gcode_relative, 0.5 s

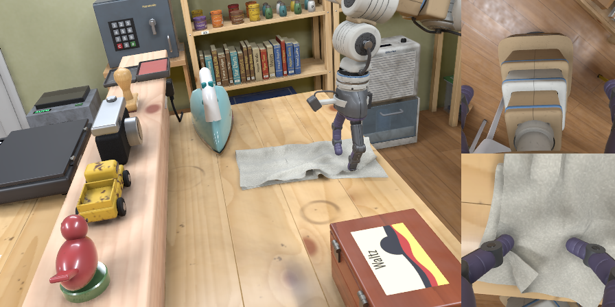R 449 -296 16, 10 -5 -99, -59 -81 -2, 52, tips 0 -32 146, 0 36 146. L 283 -24 61, 0 0 -100, 0 -100 0, 126, tips 0 75 146, 0 -74 147. Camera 1129 125 474, -58 -66 -47, -69 71 -14

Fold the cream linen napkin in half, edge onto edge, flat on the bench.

T1 G91 G1 X-0.3 Y0.4 Z15.1 A1.3 B-1.2 C-0.1 S59.7
T1 M100 (thumb) 0.0 3.1 -1.0
T1 M100 (index) 0.0 -4.3 -0.2
